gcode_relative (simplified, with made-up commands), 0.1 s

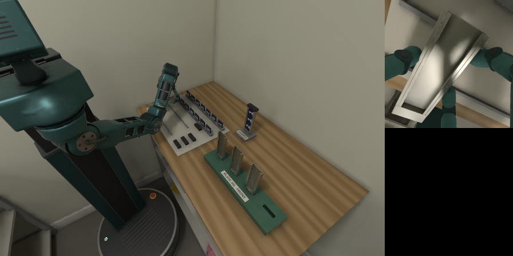R -110 499 932, -9 -1 -100, 95 -31 -8, 58, tips 0 -43 152, 30 17 151, -30 17 151. Base. Camera 616 -28 1551, -51 51 -69, 73 68 -5

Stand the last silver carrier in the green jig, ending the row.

G91 G1 X22.2 Y-6.6 Z3.6 A0.0 B3.0 C-0.8 S43.6
M100 (middle) -0.8 -1.1 0.3
